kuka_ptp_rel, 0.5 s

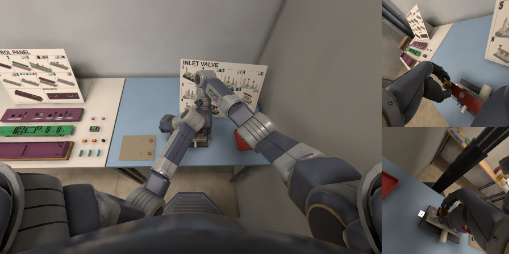R joints -7 51 -37 31 45 -109 -153, 455 -70 131, 0 0 -100, -100 1 0, 21, tips 15 29 125, 24 65 126, 6 66 125, -10 40 66, -21 39 59. L joints -62 19 36 76 -48 -89 86, 452 86 131, 0 0 -100, -52 -86 0, 21, tips 15 -28 124, 24 -64 126, 6 -65 125, -10 -40 66, -22 -39 59. Torso joints 775. Base. Head 0 62. Camera 100 -1 817, 47 0 -88, 0 -100 0

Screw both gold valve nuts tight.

R: PTP_REL {A1 -0.19, A2 0.16, A3 -0.18, A4 -0.25, A5 -0.22, A6 -0.09, A7 -0.74}
R: GRIP(2.1)
R: SET_thumb({thumb_x 1.0, thumb_y 17.9, thumb_z -5.5})
R: SET_index({index_x -1.6, index_y -7.4, index_z -2.5})
R: SET_middle({middle_x 0.0, middle_y -6.4, middle_z -2.9})
R: SET_ring({ring_x 0.0, ring_y -0.1, ring_z -3.2})
R: SET_little({little_x -0.3, little_y 0.0, little_z -3.0})
L: PTP_REL {A1 0.21, A2 0.48, A3 0.00, A4 -0.42, A5 -0.16, A6 -0.39, A7 0.50}
L: GRIP(1.9)
L: SET_thumb({thumb_x 1.9, thumb_y -15.2, thumb_z -4.7})
L: SET_index({index_x -1.2, index_y 8.9, index_z -3.1})
L: SET_middle({middle_x -0.5, middle_y 7.6, middle_z -2.8})
L: SET_ring({ring_x 0.1, ring_y 0.2, ring_z -2.3})
L: SET_little({little_x 0.3, little_y 0.6, little_z -3.1})
